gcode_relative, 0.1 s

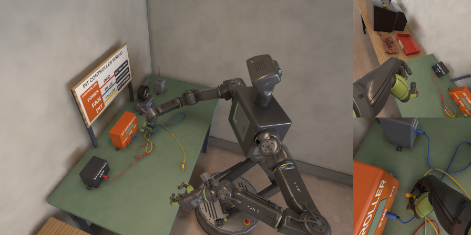R 608 -287 848, 59 16 -79, -48 -72 -50, 1, tips 18 35 106, 19 57 108, 6 45 63, -10 43 56, -22 42 51. L 477 281 1080, 46 -75 -48, -74 -62 26, 12, tips 17 -28 106, 17 -66 108, 6 -44 74, -10 -40 66, -22 -39 59. Base. Camera 550 729 1963, -12 -70 -70, -99 16 1

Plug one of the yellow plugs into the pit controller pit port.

T1 G91 G1 X2.8 Y-1.1 Z-0.1 A0.0 B0.3 C0.0 S0.0
